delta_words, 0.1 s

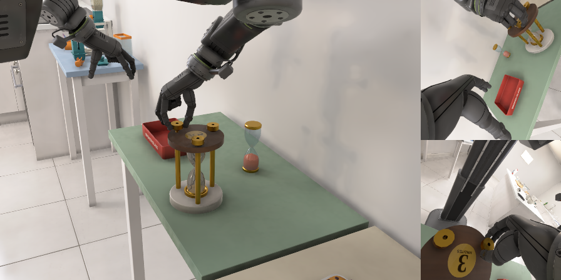R -67 354 838, 0 100 0, -99 0 -17, 21, tips 13 22 104, 20 55 106, 5 56 105, -8 36 47, -18 35 43. L -243 304 1028, -3 95 31, -100 0 -9, 81, tips 13 11 103, 20 -89 104, 5 -89 105, -8 -34 56, -18 -32 50. Base. Camera 533, 0 42 91, 100 -1 0

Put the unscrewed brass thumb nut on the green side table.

R up 1 near 1 cw 1 close 16t501511497i499493498m500496499r500499500l500500500 L right 0t500500500i500500500m500500500r500499499l500500500 B500500500
